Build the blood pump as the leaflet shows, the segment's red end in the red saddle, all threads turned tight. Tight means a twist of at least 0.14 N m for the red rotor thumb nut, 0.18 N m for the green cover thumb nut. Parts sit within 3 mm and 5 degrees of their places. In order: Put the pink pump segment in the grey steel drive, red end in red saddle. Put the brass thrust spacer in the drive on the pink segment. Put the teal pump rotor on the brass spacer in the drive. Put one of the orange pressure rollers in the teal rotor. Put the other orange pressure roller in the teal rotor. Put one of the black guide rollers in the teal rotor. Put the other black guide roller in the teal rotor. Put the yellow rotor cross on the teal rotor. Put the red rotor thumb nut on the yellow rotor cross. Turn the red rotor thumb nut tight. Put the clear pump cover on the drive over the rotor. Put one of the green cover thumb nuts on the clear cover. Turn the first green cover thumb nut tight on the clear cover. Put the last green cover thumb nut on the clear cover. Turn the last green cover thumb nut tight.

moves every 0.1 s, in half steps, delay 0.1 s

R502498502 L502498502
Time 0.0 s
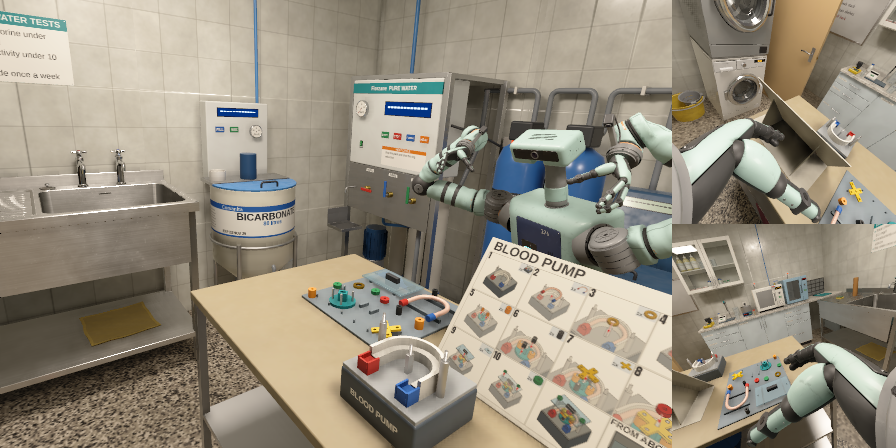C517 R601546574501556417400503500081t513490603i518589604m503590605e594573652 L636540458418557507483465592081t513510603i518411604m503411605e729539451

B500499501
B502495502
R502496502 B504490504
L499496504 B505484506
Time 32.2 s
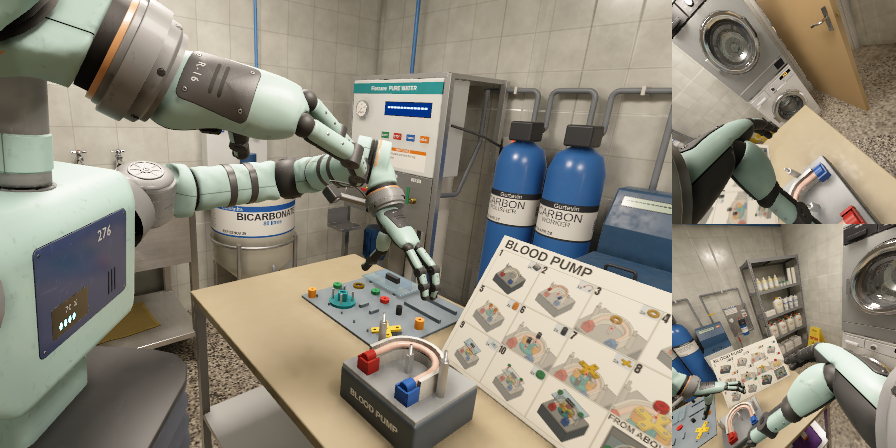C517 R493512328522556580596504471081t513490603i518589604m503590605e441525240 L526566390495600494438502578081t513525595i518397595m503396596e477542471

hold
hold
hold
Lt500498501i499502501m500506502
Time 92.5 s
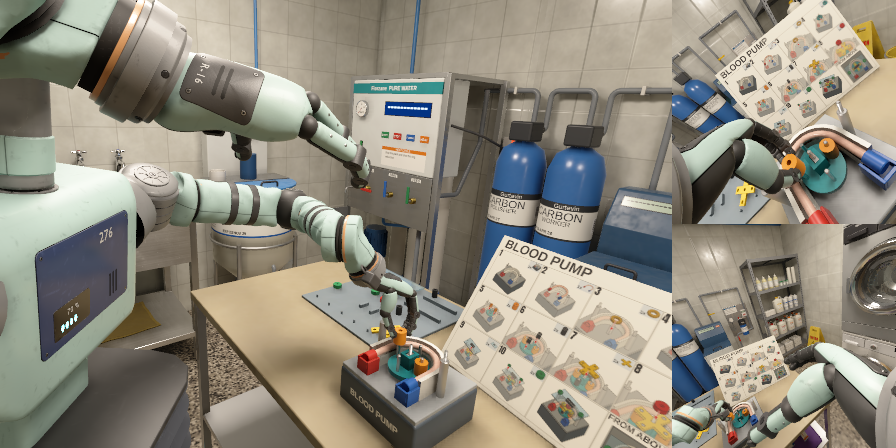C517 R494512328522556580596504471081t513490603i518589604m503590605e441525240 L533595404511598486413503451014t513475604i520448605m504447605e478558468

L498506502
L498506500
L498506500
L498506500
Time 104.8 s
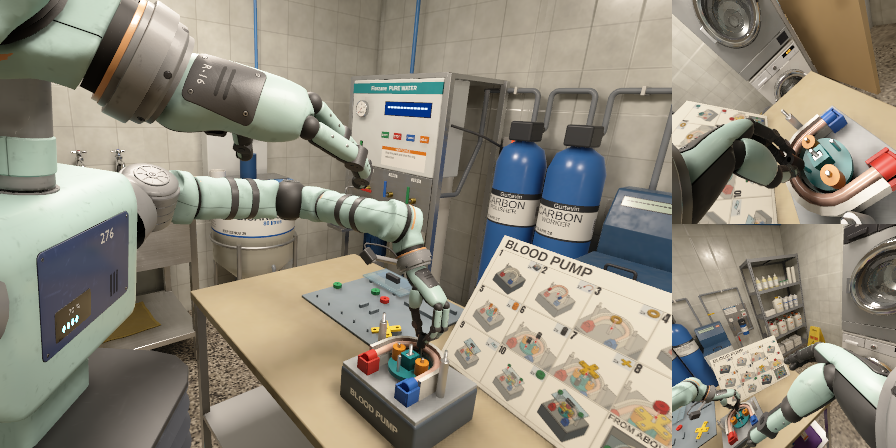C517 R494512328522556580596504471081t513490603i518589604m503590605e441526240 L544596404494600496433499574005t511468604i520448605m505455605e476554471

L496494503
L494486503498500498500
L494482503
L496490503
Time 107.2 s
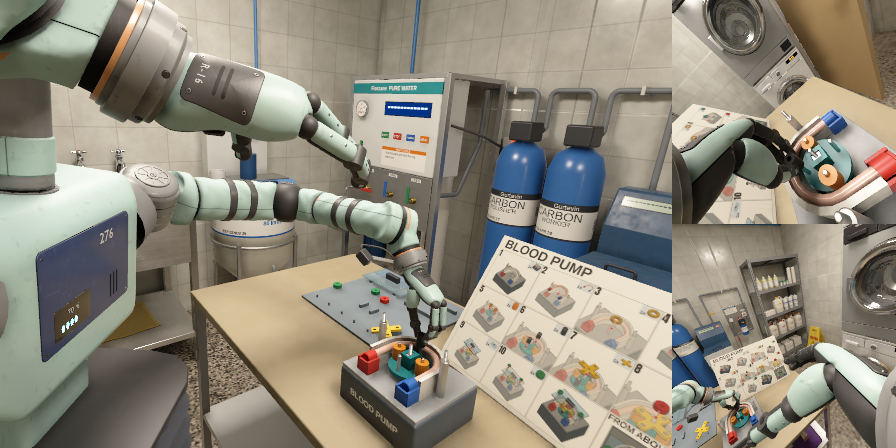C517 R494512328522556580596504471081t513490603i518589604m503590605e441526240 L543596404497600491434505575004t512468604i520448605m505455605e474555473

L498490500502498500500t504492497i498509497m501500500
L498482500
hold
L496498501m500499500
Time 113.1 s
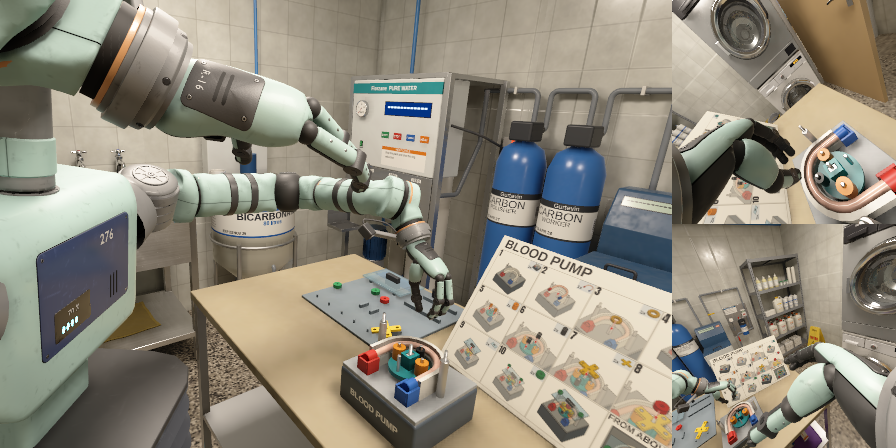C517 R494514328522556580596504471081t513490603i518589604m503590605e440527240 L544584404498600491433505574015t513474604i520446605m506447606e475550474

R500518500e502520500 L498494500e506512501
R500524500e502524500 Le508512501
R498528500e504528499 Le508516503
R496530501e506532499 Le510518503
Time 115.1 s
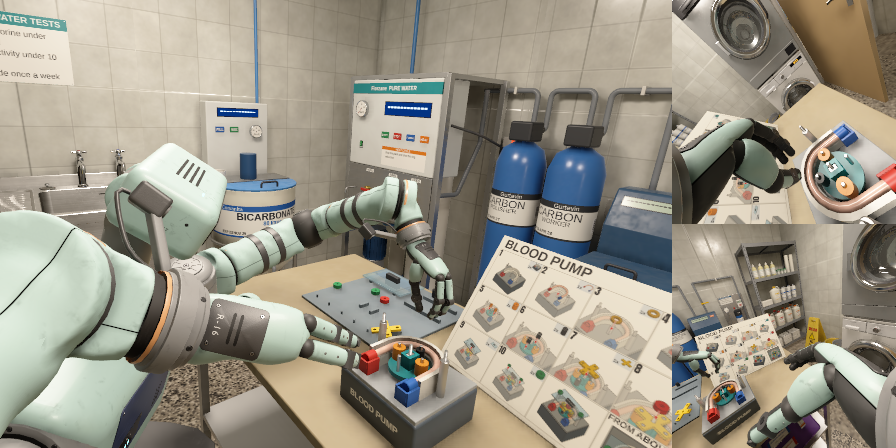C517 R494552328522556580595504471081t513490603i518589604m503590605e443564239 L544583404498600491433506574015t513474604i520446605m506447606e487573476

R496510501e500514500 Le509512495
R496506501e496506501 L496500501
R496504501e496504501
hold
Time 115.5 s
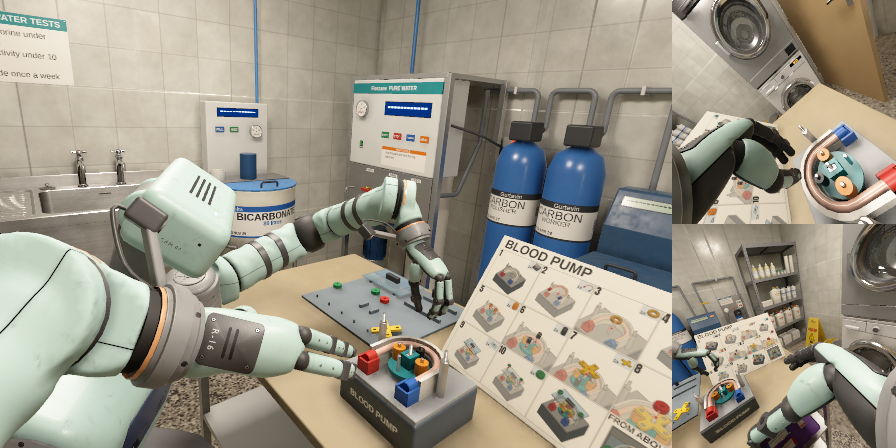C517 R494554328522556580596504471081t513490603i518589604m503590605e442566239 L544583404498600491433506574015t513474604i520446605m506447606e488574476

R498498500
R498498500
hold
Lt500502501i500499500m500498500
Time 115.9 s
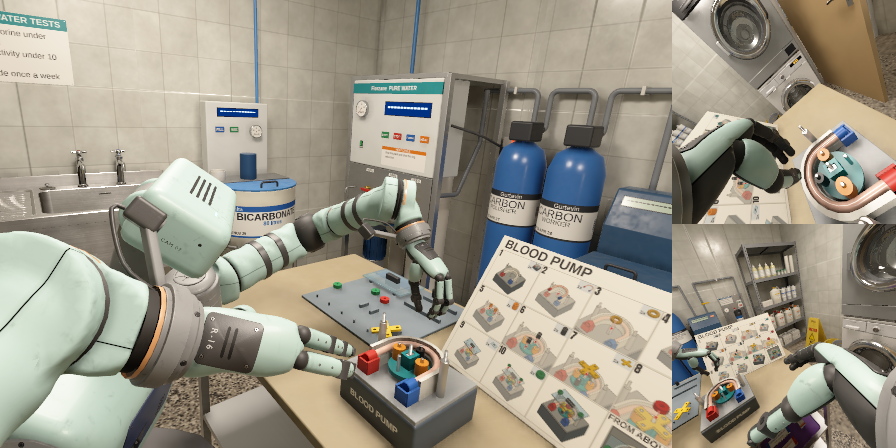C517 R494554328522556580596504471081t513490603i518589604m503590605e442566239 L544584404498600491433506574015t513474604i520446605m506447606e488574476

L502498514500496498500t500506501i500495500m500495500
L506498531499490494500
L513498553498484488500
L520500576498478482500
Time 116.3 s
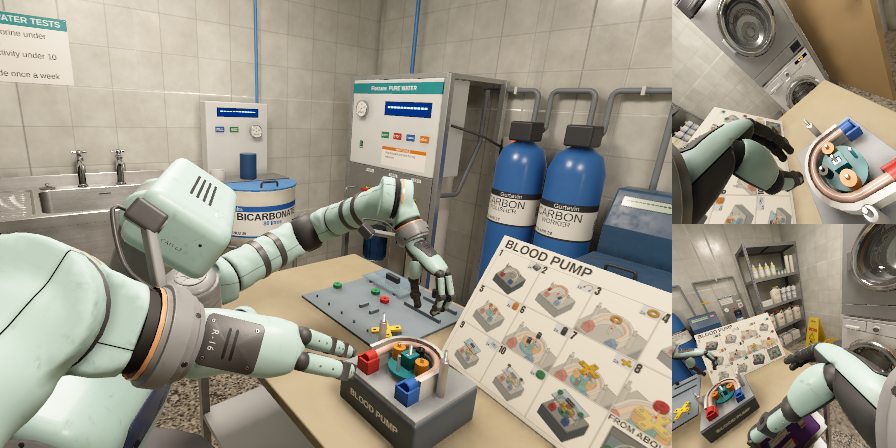C517 R494554328522556580596504471081t513490603i518589604m503590605e442566239 L546583411504599490428509569025t512480605i520442605m506442606e484575480

L524500590497472480500
L525500594497470480500
L525500594497468480500
L524502592499468480500
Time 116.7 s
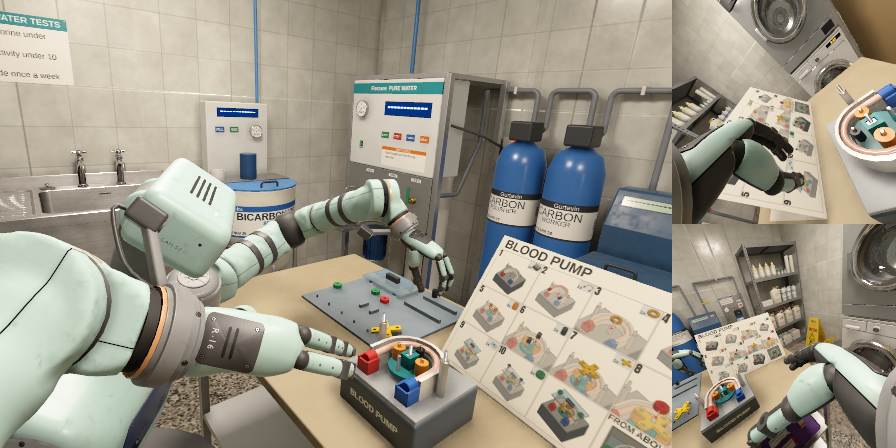C517 R494554329522556580596504471081t513490603i518589604m503590605e442566239 L552584431521597490417523551026t512480605i520441605m506442606e472576489

L524504588502468482500
L523510584504466483500
L522514578506464487500
L522518572509464491500
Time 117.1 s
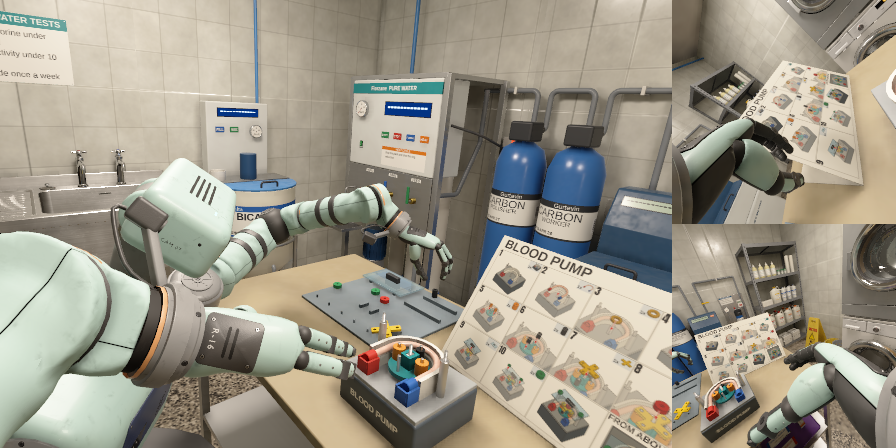C517 R494554329522556580596504471081t513490603i518589604m503590605e442566239 L558586450534594500410533529026t512480605i520441605m506442606e463576494

L521520566511464492500
L518522562511464494500
L521524564507464495500
L521526568506464497500
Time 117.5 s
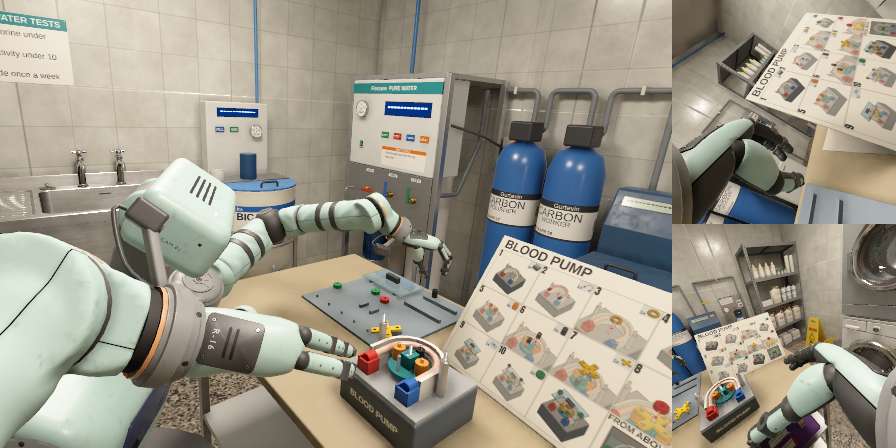C517 R494554328522556580596504471081t513490603i518589604m503590605e442566239 L563591466536592516407536506026t512480605i520441605m506442606e462577494

L523528570502464502500
L524532571497464506500
L524534573491464509500
L524534573485468512500
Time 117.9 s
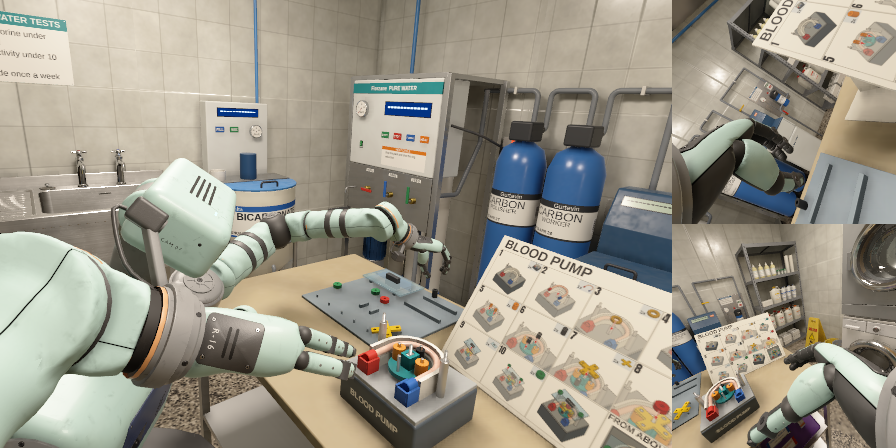C517 R494554329522556580596504471081t513490603i518589604m503590605e442566239 L569599482527594522407531480026t512480605i520441605m506442606e466581493

L523534570480472513500
L523532568478476513500
L523532566476478515500
L521532564474478516500e554510467
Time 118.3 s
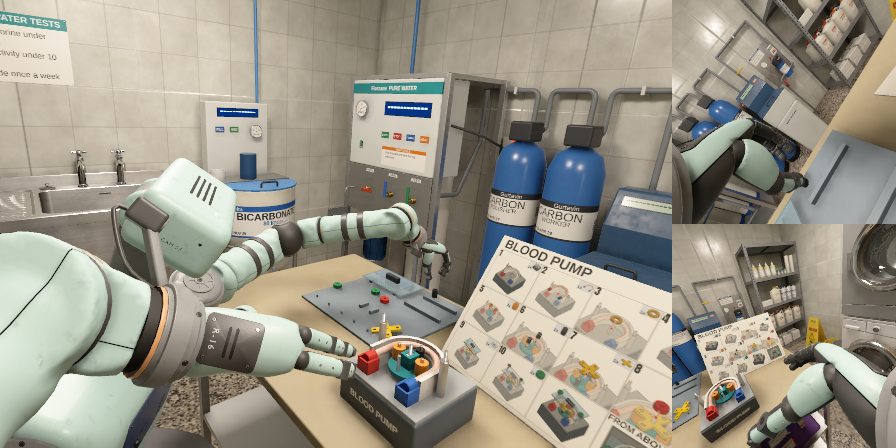C517 R494554329522556580596504471081t513490603i518589604m503590605e442566239 L574607498513599509411516458026t512480605i520441605m506442606e474584489

L518528556478480513500
L514522545483482510500
L510516529487488508500
L506508513493494505500
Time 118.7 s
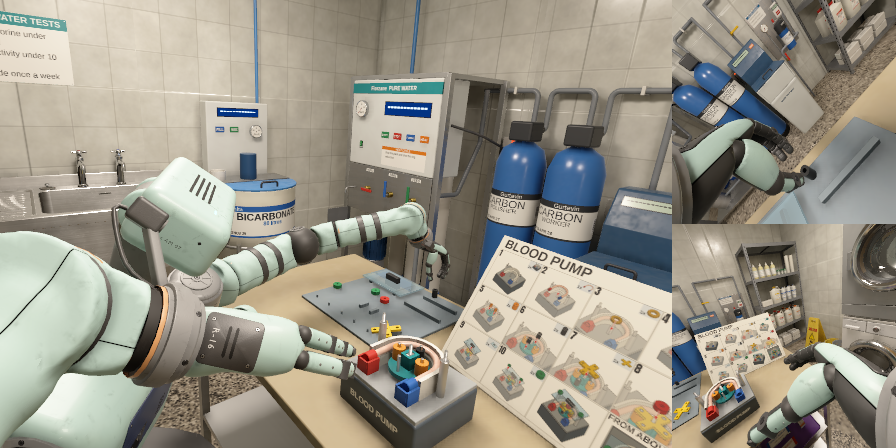C517 R494554329522556580596504471081t513490603i518589604m503590605e441566239 L577613508504600495416501446026t512480605i520441605m506442606e484585482

L503502504498496502500
L498498500500498500500
hold
hold
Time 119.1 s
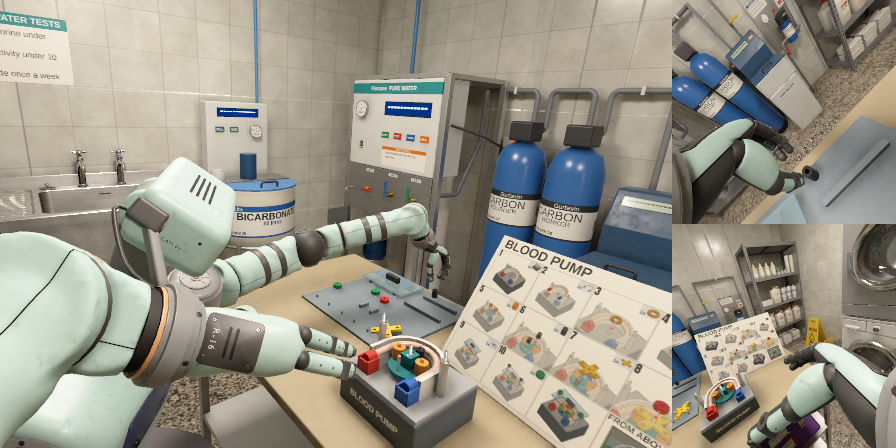C517 R494554329522556580596504471081t513490603i518589604m503590605e441566239 L577613509504600494417500444026t512480605i520441605m506442606e486585481

hold
hold
L497496496
L497496494
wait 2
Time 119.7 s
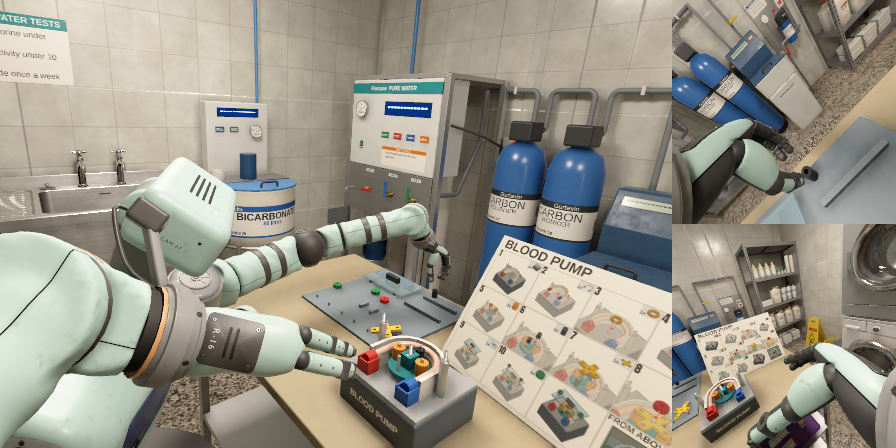C517 R494554329522556580596504471081t513490603i518589604m503590605e441566239 L577613509504600494417500444026t512480605i520441605m506442606e486585481

L496512499
L496528499
L496530499
L496528499
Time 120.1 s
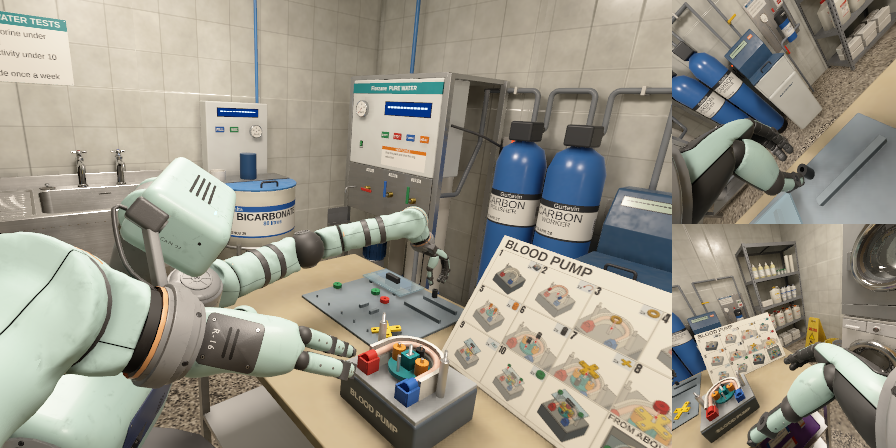C517 R494554329522556580596504471081t513490603i518589604m503590605e441566239 L577618509503600495417500444026t512480605i520441605m506442606e485588482

L496522499
L497516496
L498508498
hold
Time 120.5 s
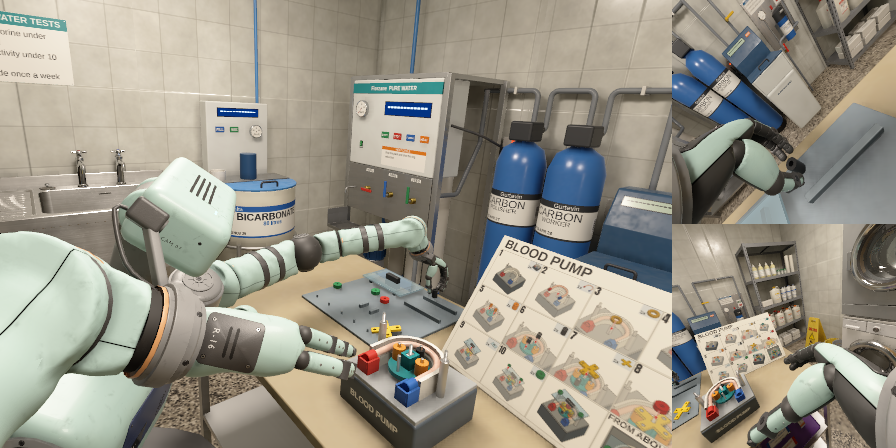C517 R494554329522556580596504471081t513490603i518589604m503590605e441566239 L577623508504600494417500444026t512480605i520441605m506442606e484590483

hold
Lt500495500i500503500m500504500
Lt500492500i500505500m500506500
Li500505500m500506500
Lt500493500i500505500m500506500
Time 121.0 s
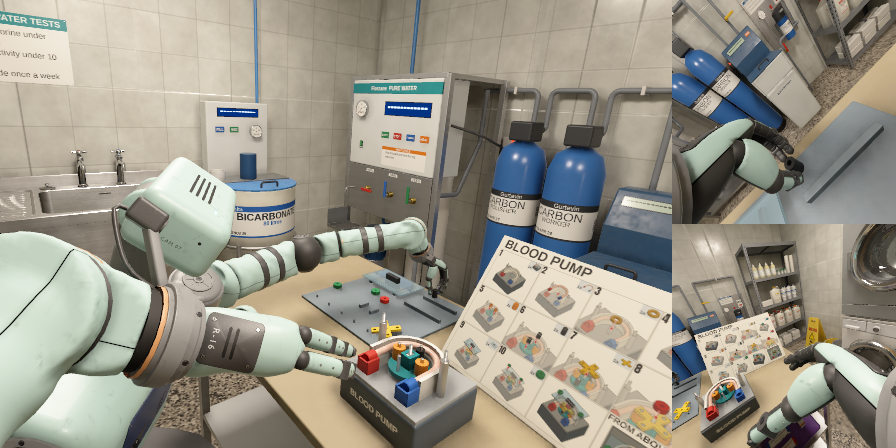C517 R494554329522556580596504471081t513490603i518589604m503590605e441566239 L577623509504600494417500444017t512475605i520445605m506446606e484590483

Lt500494500i500505500m500506500
Lt500494500i500505500m500506500
Lt500497499i500501500m500502499
Lt501490496i499503498m500504497
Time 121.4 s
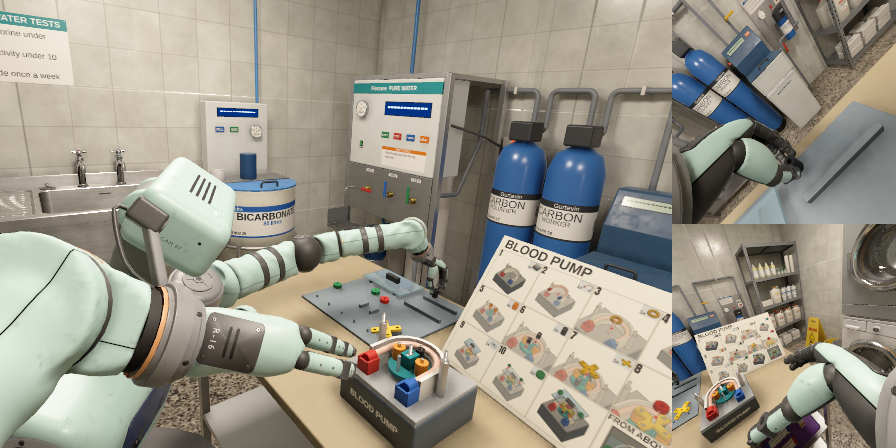C517 R494554329522556580596504471081t513490603i518589604m503590605e441566239 L577623509504600494417500444009t512472606i521449606m506451607e484590483

Lt502484494i498506498m499506496
Lt502482493i498508497m499508496
hold
Li499509497m500509496
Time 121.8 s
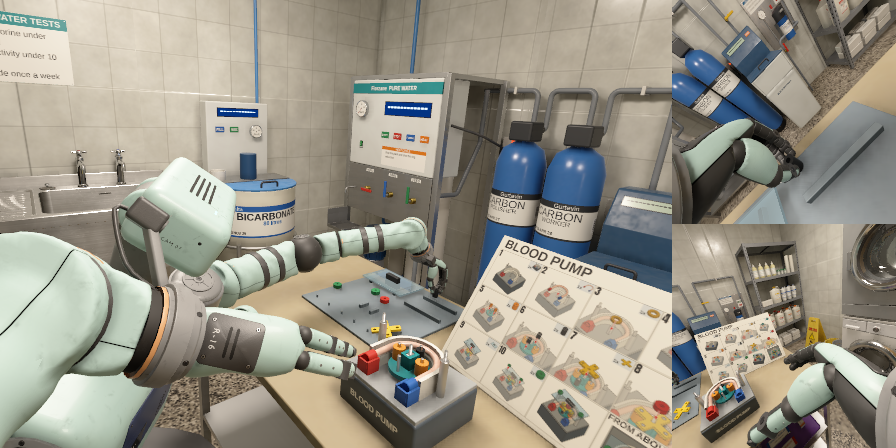C517 R494554329522556580596504471081t513490603i518589604m503590605e441566239 L577623509503600494417500444007t513469604i520448605m505450605e484590483

hold
Lt501489496i499506498m500506497
hold
L496494499
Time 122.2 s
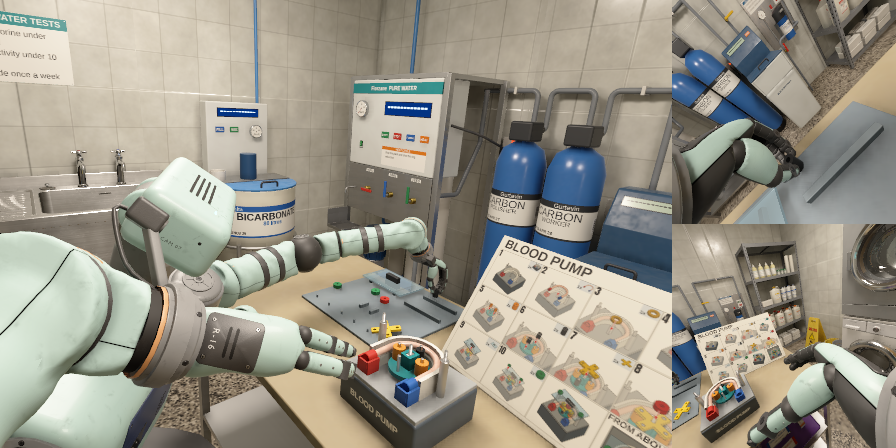C517 R494554329522556580596504471081t513490603i518589604m503590605e441566239 L577623509503600494417500444007t513469604i521449605m506450605e484590483

L496480499
L496462497
L492444483500506500500
L485434466500514500500
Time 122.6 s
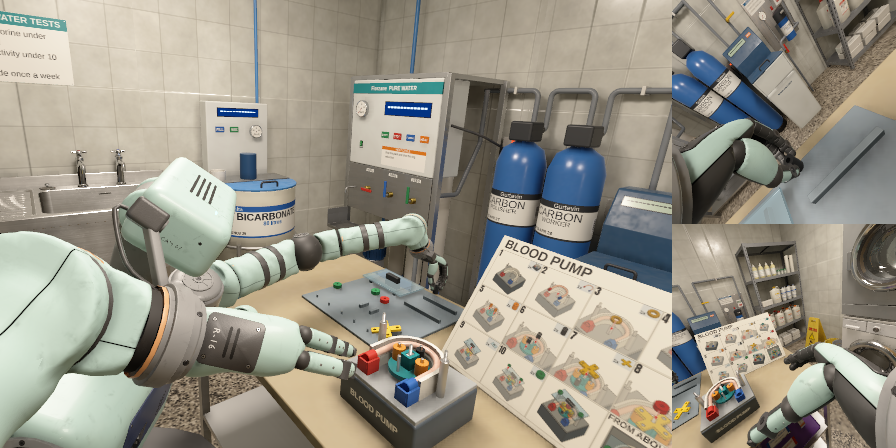C517 R494554329522556580596504471081t513490603i518589604m503590605e441566239 L577619508504600494417500444007t513470604i521449605m506451605e484588482

L474440441500522500500
L465450420500530500500t501488496i498507498
L462454412498534500500t501486495m499507497
L464456410498536500500t501485494i498508497m499508496e476480513
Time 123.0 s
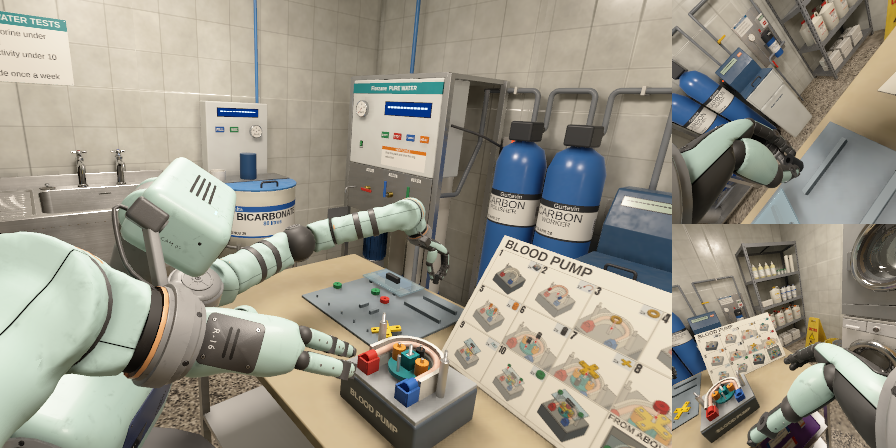C517 R494554329522556580596504471081t513490603i518589604m503590605e441566239 L571606494503600495408500461007t513470604i520449605m505451605e476583488

L464456408498536500500t501484494i498509497
L462454408498536500500
L462454410498536502500
L464456408498536502500
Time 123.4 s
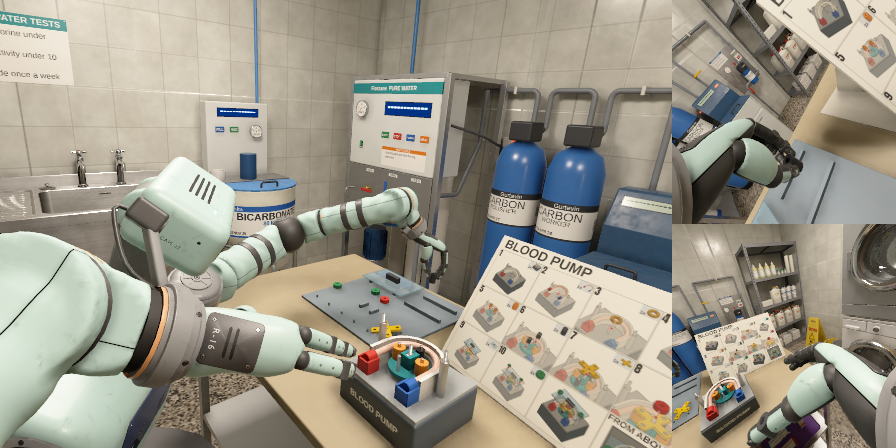C517 R494554329522556580596504471081t513490603i518589604m503590605e442566239 L564597474501600494401500487007t512469604i520449605m505451605e472579490

L464456408498536500500
L464456410498538500500
L462458408498538502500
L461462406498536502500
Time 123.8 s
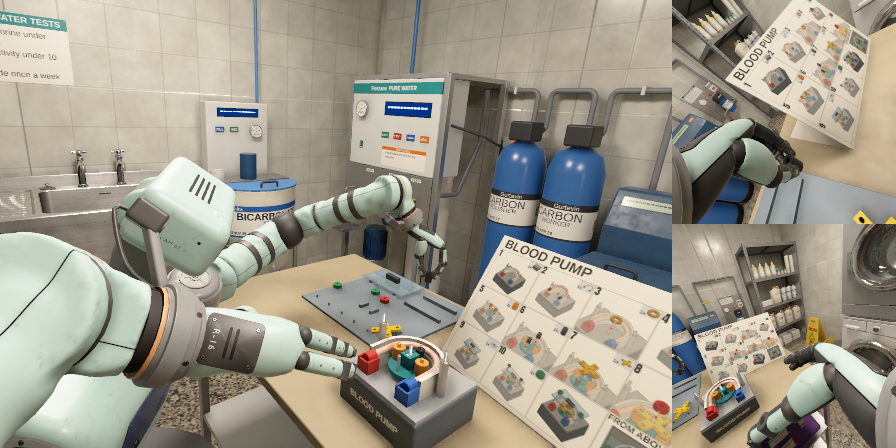C517 R494554329522556580596504471081t513490603i518589604m503590605e442566239 L556588454499600494401500515007t512469604i520449605m505451605e474577488

L464470408500536500500
L464478408500536500500
L463484406498536502500
L463490406498538502500
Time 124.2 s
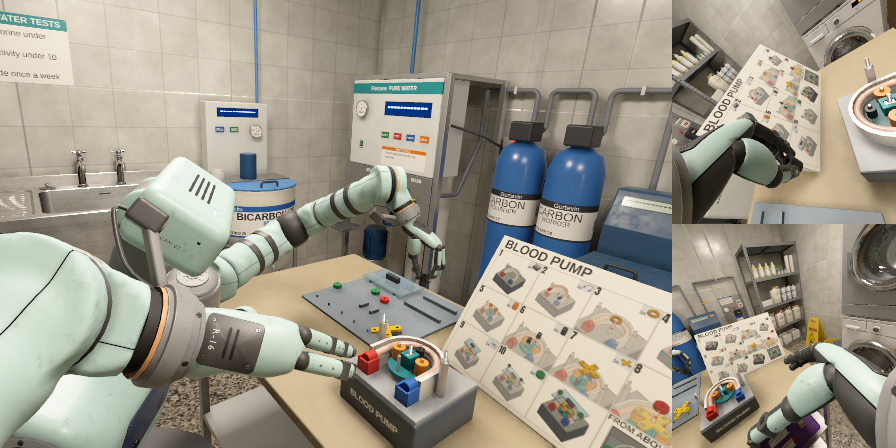C517 R494554328522556580596504471081t513490603i518589604m503590605e442566239 L548582434497600495409499541007t512469604i520449605m505451605e478575485

L462496408498538500500
L462498408498536500500
L462498408498536502500
L462500410498536502500
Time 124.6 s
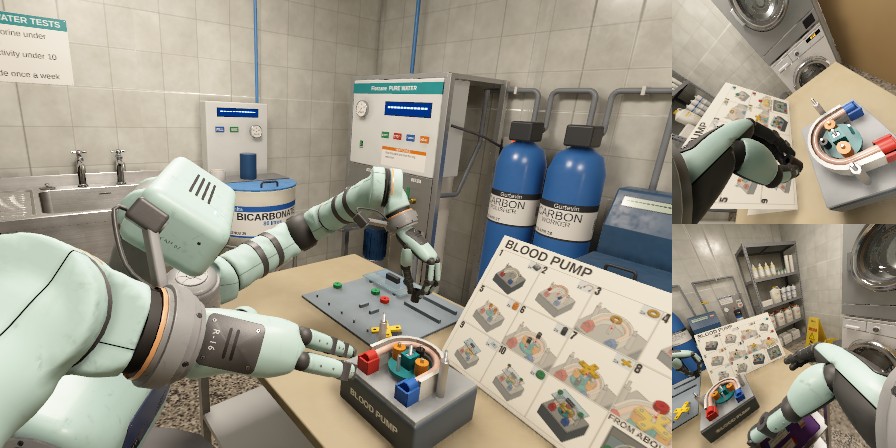C517 R494554328522556580596504471081t513490603i518589604m503590605e442566239 L541582416496600496421499562007t512469604i520449605m505451605e483575481

L465506418500532500500
L471514431500526500500
L480528454498518500500
L489542477498510500500
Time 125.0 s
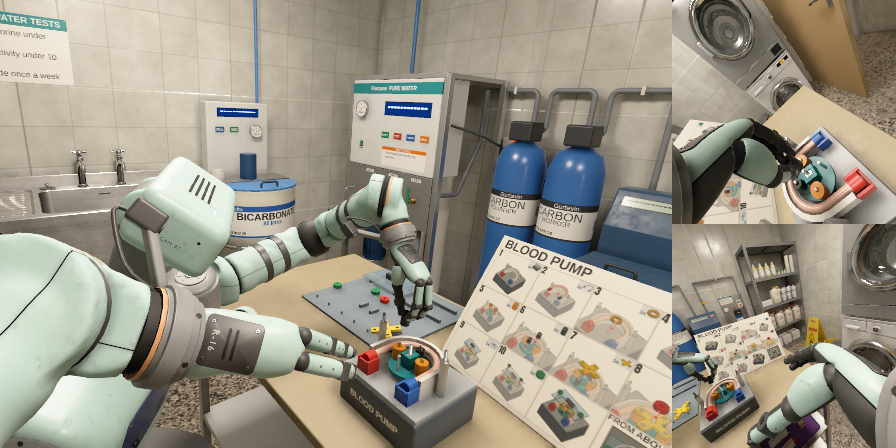C517 R494554328522556580596504471081t513490603i518589604m503590605e442566239 L533585397494600498440498580007t512469604i520449605m505451605e492578473

L495542493
L498534500
L498518502
L496502501
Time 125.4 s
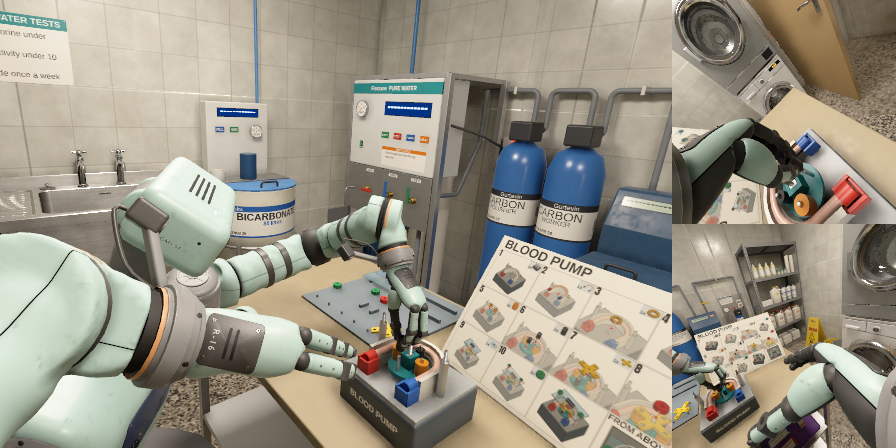C517 R494554328522556580596504471081t513490603i518589604m503590605e442566239 L532594395494600497442499582007t512469604i520449605m505451605e492582474

hold
hold
hold
hold
L499498504t501485495
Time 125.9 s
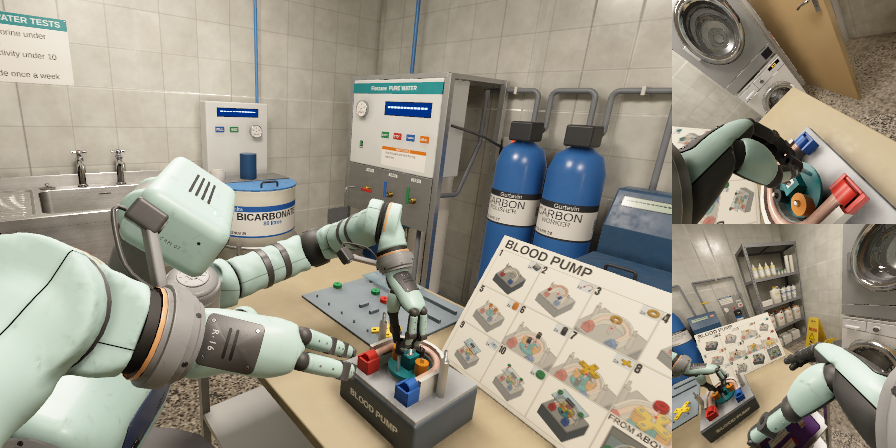C517 R494554328522556580596504471081t513490603i518589604m503590605e442566239 L532594395494600497442499582007t512469604i520449605m505451605e492582474

hold
hold
L498496502
hold
hold
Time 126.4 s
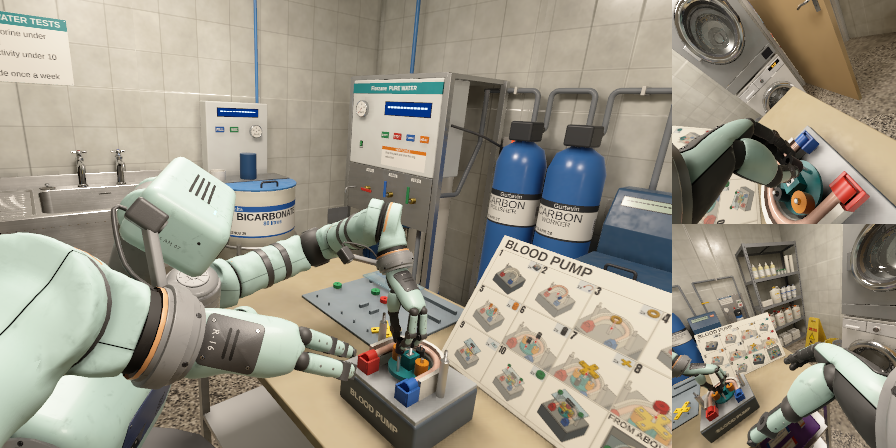C517 R494554328522556580596504471081t513490603i518589604m503590605e442566239 L532594396494600497442499582007t512469605i520449605m505451605e491582474

L498498500498502498500
L496500501493502493500
L494500503491500491500
L494502503493500495500
L496504501
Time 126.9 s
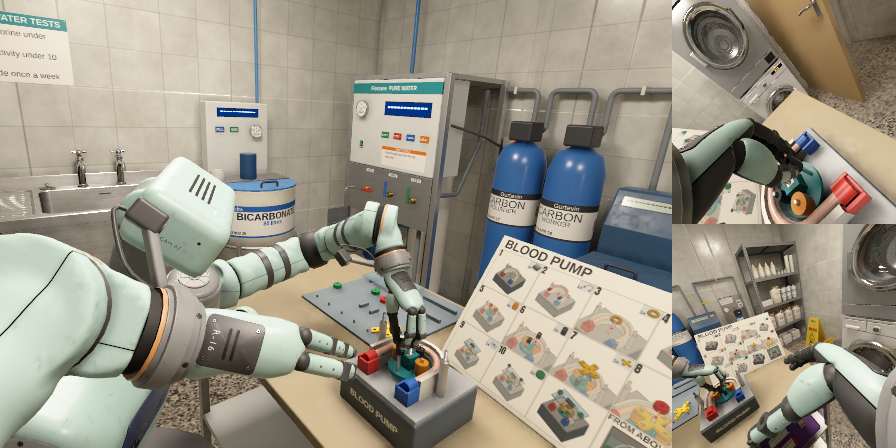C517 R494554328522556580596504471081t513490603i518589604m503590605e442566239 L532594396498600493443505582007t512469605i520449605m505451605e490585477

L498506500
L498506500
L498508500
L498508500
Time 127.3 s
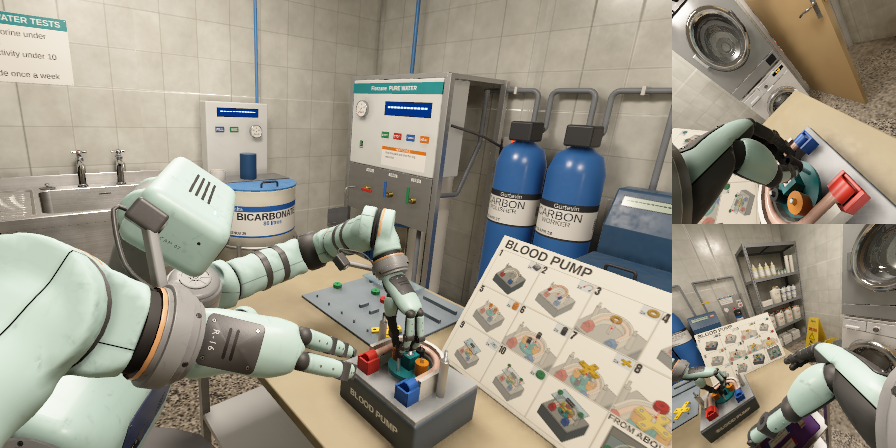C517 R494554328522556580596504471081t513490603i518589604m503590605e442566239 L532596396499600492443506582007t512469605i520449605m505451605e490586477

L498508500
L496508501
L496508501500500498500
L498508502
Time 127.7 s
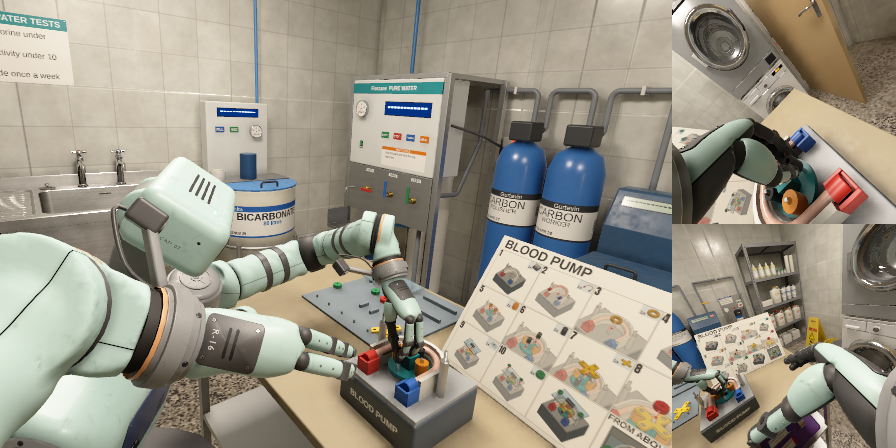C517 R494554328522556580596504471081t513490603i518589604m503590605e442566239 L532599395499600492443506582007t512469605i520449605m505451605e489588478

L498508502
L498508500
L498508500
L498508500
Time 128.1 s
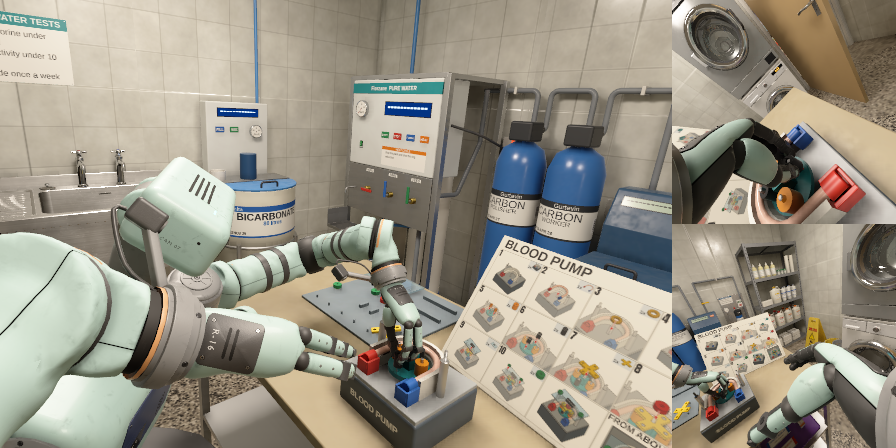C517 R494554328522556580596504471081t513490603i518589604m503590605e442566239 L532601396499600492443506582007t512469605i520449605m505451605e489589478

L498508500
L498506500
hold
hold
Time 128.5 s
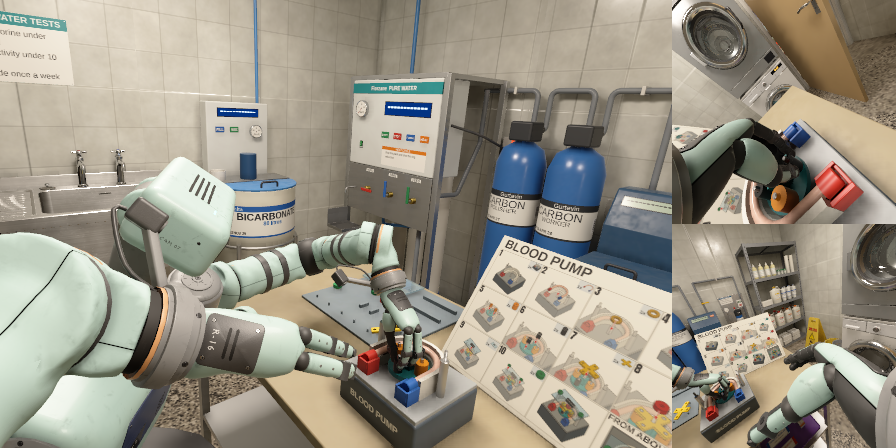C517 R494554328522556580596504471081t513490603i518589604m503590605e442566239 L532603396499600492443506582007t512469605i520449605m505451605e489590478

Lt500488496i499507498m500506498
Lt500496499i500502499m500502499
Lt500501500i500499500m500499500
Lm500499500
Lt501502500i500498500m500498500
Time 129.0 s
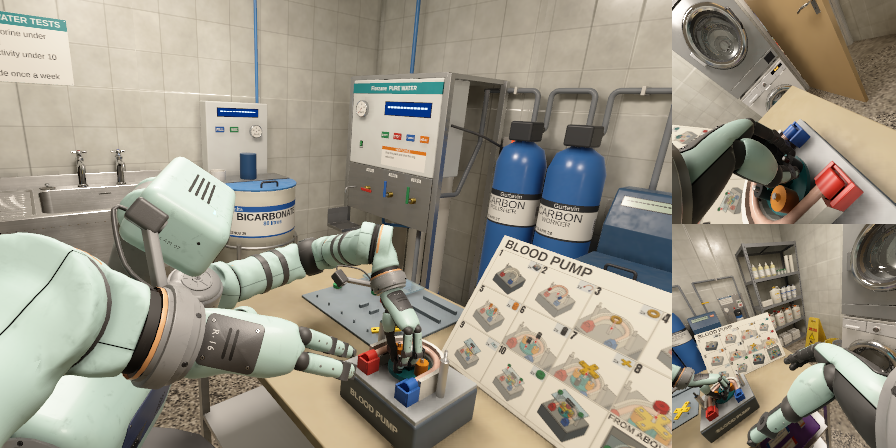C517 R494554328522556580596504471081t513490603i518589604m503590605e442566239 L532603396499600492443506582010t511471605i520448605m505449605e489590478

Lt500502500i500497500m500498500
Lt500503500m500497500
hold
Lt501502500i500501500m500499500
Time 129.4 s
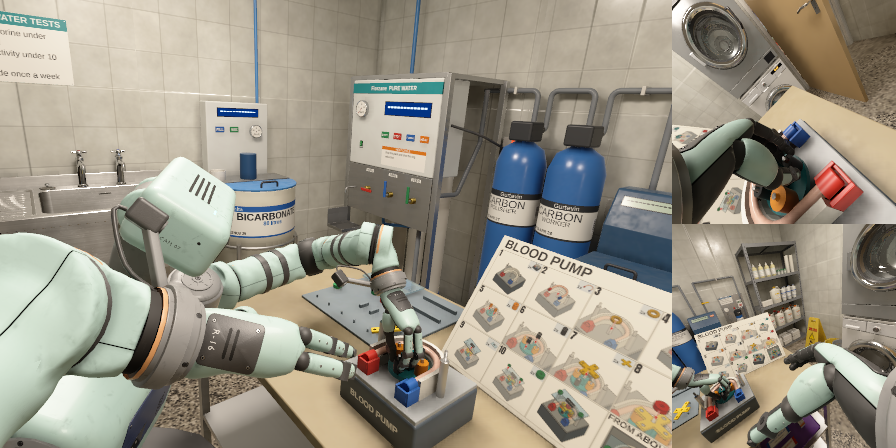C517 R494554328522556580596504471081t513490603i518589604m503590605e442566239 L532603396499600492443506582015t511473605i520445605m505447606e489590478

hold
hold
L498488502m501500500
L498482502
L496482501
